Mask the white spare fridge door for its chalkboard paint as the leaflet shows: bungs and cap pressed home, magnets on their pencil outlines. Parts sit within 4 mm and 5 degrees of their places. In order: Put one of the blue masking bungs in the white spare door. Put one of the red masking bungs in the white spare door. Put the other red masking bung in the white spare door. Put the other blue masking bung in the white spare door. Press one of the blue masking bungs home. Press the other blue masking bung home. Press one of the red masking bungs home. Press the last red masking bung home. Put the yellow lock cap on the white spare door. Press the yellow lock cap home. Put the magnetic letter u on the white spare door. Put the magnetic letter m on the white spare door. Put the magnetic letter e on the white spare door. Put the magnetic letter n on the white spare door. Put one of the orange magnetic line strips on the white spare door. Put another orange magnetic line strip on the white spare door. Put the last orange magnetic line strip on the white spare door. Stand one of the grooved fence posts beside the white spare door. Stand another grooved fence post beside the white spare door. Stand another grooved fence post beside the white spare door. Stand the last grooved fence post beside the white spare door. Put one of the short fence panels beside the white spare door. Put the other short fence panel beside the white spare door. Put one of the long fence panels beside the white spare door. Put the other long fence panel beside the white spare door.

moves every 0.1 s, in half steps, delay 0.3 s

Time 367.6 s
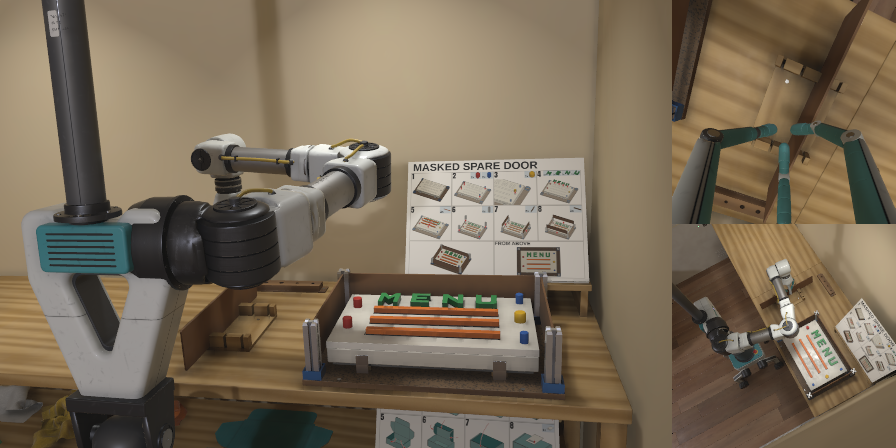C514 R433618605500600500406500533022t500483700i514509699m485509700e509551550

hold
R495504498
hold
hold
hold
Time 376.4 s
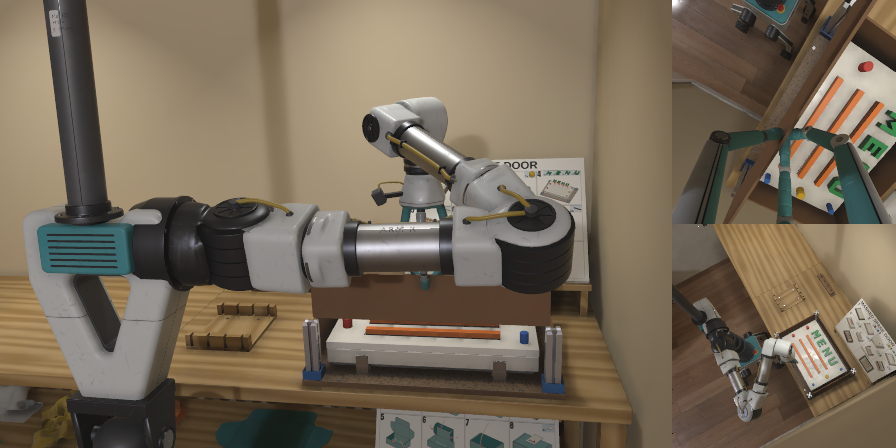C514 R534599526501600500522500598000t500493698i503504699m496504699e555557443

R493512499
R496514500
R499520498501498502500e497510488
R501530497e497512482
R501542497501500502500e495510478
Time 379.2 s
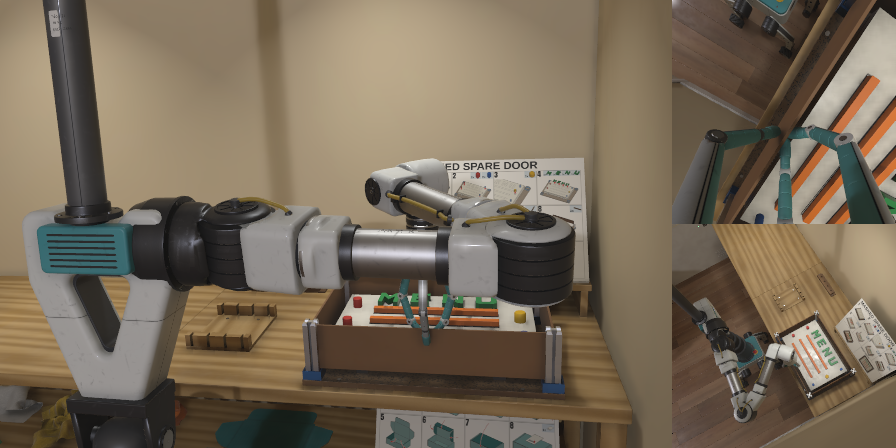C514 R534625526501600501522499598011t500487699i508507699m491507699e553560436

hold
hold
R497498499
R497494499
R497472499
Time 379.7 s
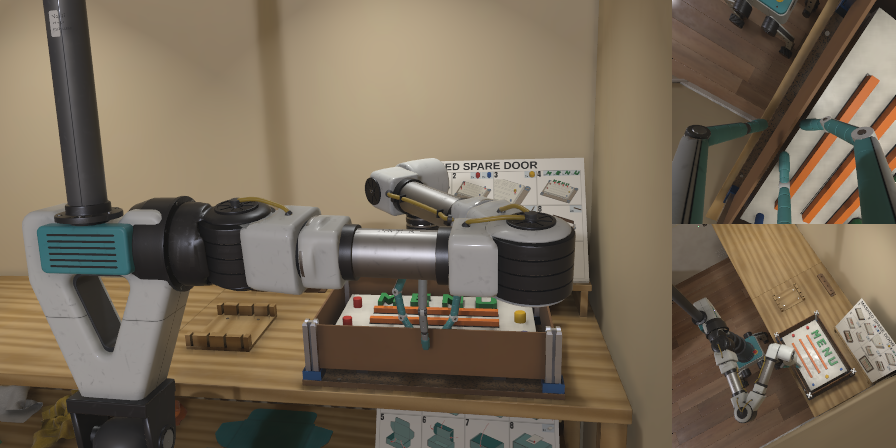C514 R534625526501600501522499598050t500469699i527516700m473516699e553560436

R497444497
R490410496
R479388491
R461384484
R447392476
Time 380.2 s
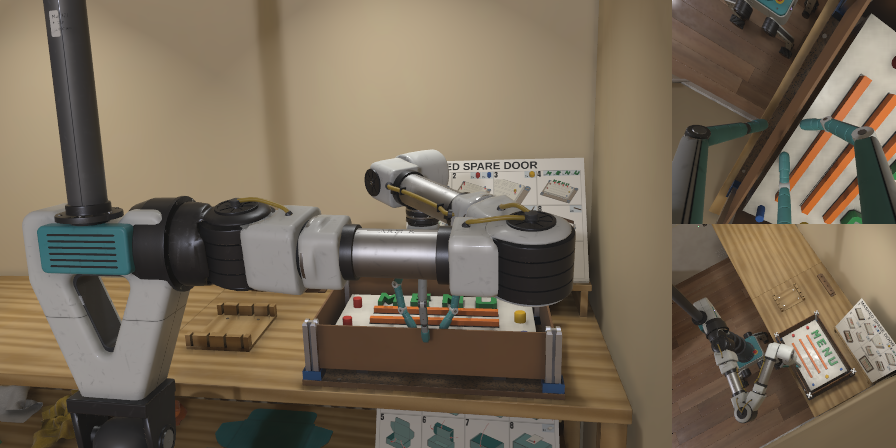C514 R534620526501600501522499598050t500469699i527516700m473516699e553560437

R444416473
R451440477
R468468485
hold
hold
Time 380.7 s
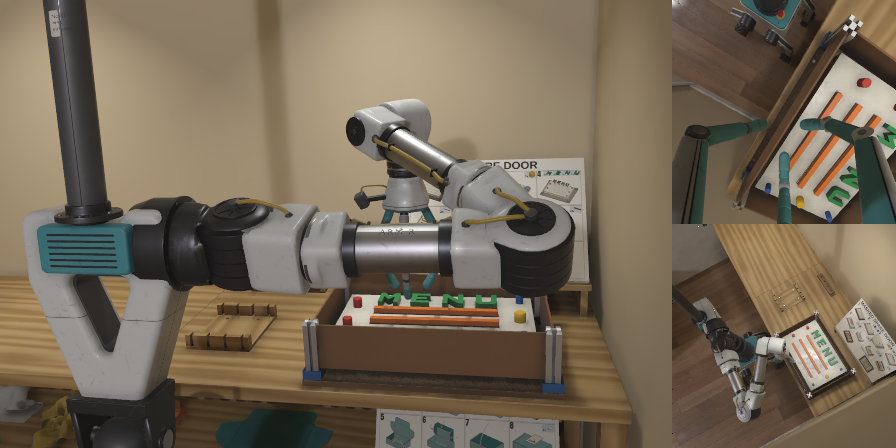C514 R526598522501600501522498598050t500469699i527516700m473516699e554558441

hold
hold
hold
hold
hold
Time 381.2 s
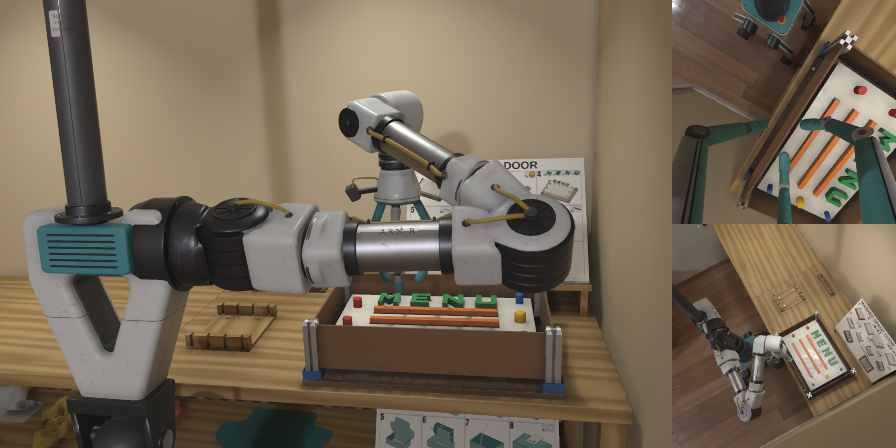C514 R523596521501600501522499598050t500469699i527516700m473516699e555557443

hold
hold
hold
hold
hold
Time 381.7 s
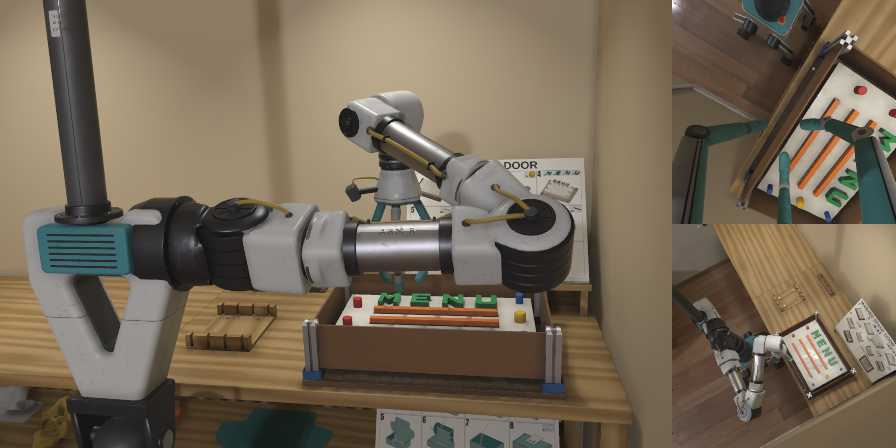C514 R523596521501600501522499598050t500469699i527516700m473516699e555557443

done
